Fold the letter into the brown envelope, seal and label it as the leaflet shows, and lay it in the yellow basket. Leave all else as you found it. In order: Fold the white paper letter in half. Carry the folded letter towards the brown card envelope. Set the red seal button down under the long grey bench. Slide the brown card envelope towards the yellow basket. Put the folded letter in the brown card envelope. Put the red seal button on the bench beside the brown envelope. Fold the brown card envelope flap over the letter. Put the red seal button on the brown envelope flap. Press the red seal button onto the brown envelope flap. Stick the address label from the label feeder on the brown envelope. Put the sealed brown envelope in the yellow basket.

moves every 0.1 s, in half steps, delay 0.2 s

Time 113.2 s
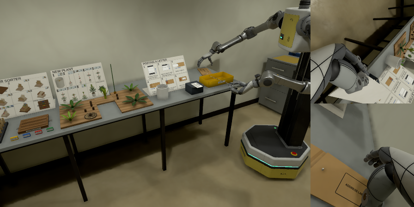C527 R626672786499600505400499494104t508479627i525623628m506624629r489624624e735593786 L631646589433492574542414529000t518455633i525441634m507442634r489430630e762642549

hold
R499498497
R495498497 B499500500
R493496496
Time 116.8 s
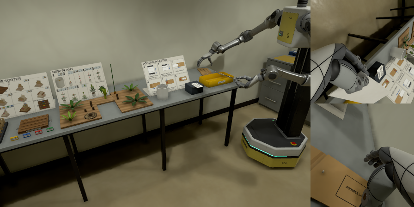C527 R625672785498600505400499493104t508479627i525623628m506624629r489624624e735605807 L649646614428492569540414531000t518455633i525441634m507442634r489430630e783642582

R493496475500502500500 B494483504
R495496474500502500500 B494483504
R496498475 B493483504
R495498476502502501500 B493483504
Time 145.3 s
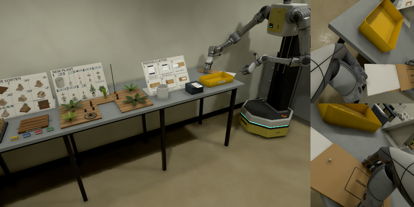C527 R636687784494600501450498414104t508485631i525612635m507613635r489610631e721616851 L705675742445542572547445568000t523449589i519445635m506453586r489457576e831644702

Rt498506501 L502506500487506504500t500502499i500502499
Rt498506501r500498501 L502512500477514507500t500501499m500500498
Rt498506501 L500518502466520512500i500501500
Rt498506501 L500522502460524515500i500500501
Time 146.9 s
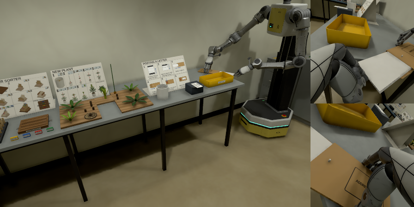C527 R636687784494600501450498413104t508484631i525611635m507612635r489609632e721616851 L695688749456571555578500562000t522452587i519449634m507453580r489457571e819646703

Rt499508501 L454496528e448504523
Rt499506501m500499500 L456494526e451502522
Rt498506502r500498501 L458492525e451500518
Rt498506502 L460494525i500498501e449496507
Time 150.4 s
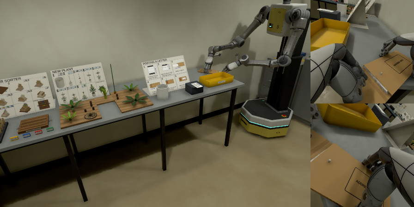C527 R636686784495600502450499413104t508483630i525612635m506613635r489611632e729624839 L672681762455571554578501563000t523452587i518447635m507453580r489457571e789645709

R504446501500498500500t499494497i500512494m500507496r500508496e485486540 L545462405495500509500e554482424
R512426502500496500500i500515493m500508495r500509495e486488547 L535468400492500511500e550478426
R528420502500490500500t500498498i501513493m500507496r500510495e496494544 L530472397492500511500e550472430
R548428500498484498500i501507495 L530472395494500511500e549470434
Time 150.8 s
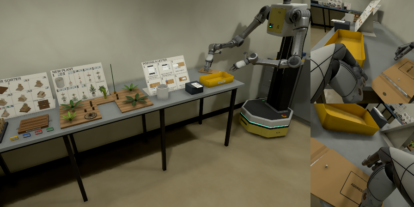C527 R636680784495600502450499413104t508481628i524612635m506617633r489614630e728623844 L682673746453571552578505563000t523452587i518448635m507453580r489457571e803643693

R564444500498478498500 L530472395494500511500e553468438
R576460502499474496500r500501499 L530474395492498511500e552466444
R582472503499472496500t500499500 L530474397492498511500
R586478505499470496500 L530472397492498511500
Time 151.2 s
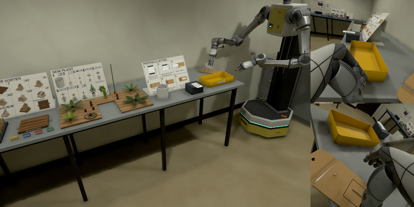C527 R647665784494600501462499407104t508480627i525623629m506623629r489624625e730624853 L689666721446569548577516562000t523452587i519448635m507453580r489457571e814636679

R588482504499470496500 L530472397492500511500
R588482504499470496500 L530474397492500511500
R582484503499472496500 L530474397492498511500e548470476
R576484502499474496500 L530474399492498511500
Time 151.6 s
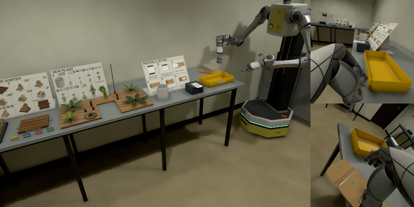C527 R665660785495600500482499402104t508479627i525624628m506623629r489624625e735627862 L695660698441568544575525561000t523452587i519448635m507453580r489457571e826629669

R564486502499478496500 L529476405493498509500
R549492511499482496500 L526476413493498509500
R528496514499490496500 L523476434495498509500
R511498520 L519480452495498507500
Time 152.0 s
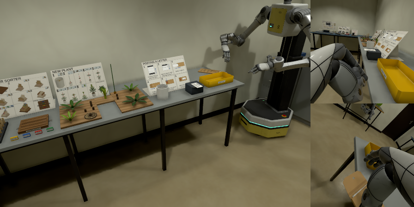C527 R680657783497600498500498400104t507479627i525624628m506624629r489624625e740629867 L701656675436565540572533561000t523452587i519448635m507453580r489457571e836623665

L511484479
L506490499
hold
hold
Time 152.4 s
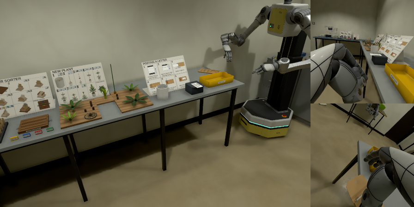C527 R683656782498600498504498400104t507479627i525624628m506624629r489624625e741629869 L703653665433564539571537560000t523452587i519448635m507453580r489457571e841621666

R503498510498500500500 L503492510 B500500500
hold
hold
R500502514
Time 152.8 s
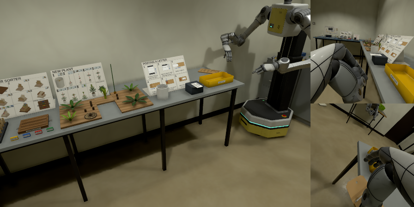C527 R683656782499600497504497400104t507479627i525624628m506624629r489624625e741629869 L704653665433564538570537561000t523452587i519448635m507453580r489457571e841621666

hold
R501498508
Re501506480
Re508512473
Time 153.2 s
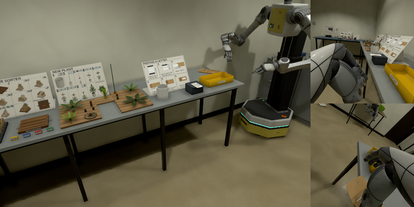C527 R683656782499600497504497400104t507479627i525624628m506624629r489624625e741629869 L704653665433564538570537561000t523452587i519448635m507453580r489457571e841622666

Re508514471
hold
hold
hold
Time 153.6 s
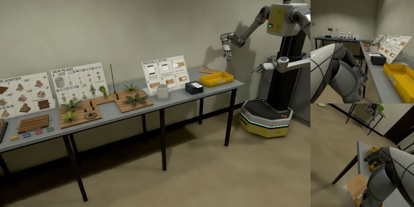C527 R683656784499600496503496400104t507479627i525624628m506624629r489624625e742631865 L703652667433564538570538560000t523452587i519448635m507453580r489457571e841622666

hold
B499500499
R502498502 B494505494
B484515483
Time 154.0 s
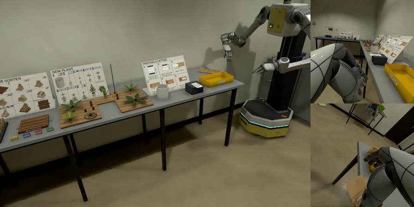C527 R683656783499600497504497400104t507479627i525624628m506624629r489624625e742631864 L704653666433564538570537560000t523452587i519448635m507453580r489457571e841622666

B472525471
B464532462
B461535459
B464533462
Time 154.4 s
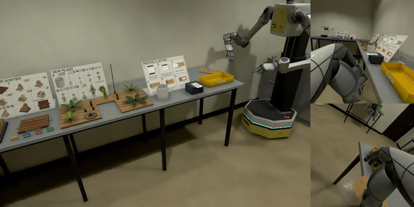C527 R692656785499600497497497400104t507479627i525624628m506624629r489624625e753631863 L705653668436564542574537556000t523452587i519448635m507453580r489457571e843622660

B471526470
L494500504 B483515481
hold
hold
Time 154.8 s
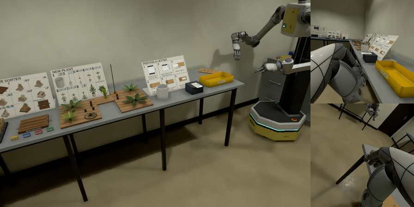C527 R708655786498600497488497401104t507479627i525624628m506624629r489624625e778631858 L710652668440563548579538549000t523452587i519448635m507453580r489457571e845622647

hold
hold
hold
hold
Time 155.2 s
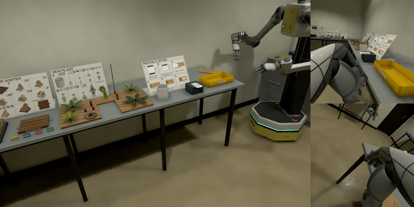C527 R708656788499600497487497401104t507479627i525624628m506624629r489624625e780631858 L708653670441564549580537548000t523452587i519448635m507453580r489457571e844622646

hold
hold
hold
hold
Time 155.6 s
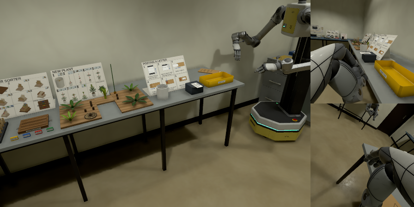C527 R709656787498600497487497401104t508479627i525624628m506624629r489624625e780631858 L709653669441564549579537548000t523452587i519448635m507453580r489457571e845622646

Ri499499500
Rt500502502i497497502m499485501r499493502
Rt500506504i494493504m499451493r498460501
Rt501510505i493491505m500431468r499427477
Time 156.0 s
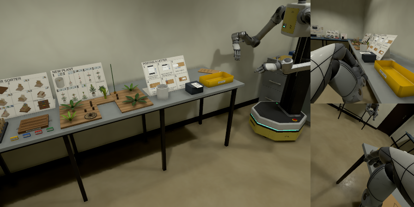C527 R709656787498600497487497401104t507479627i525623628m506623629r489624625e780631858 L709653669441564549579537548000t523452587i519448635m507453580r489457571e845622646

Rt501510504i494491504m501443454r501431451
Rt501507503m502472460r501462450
Rr501490472
Rt500500501
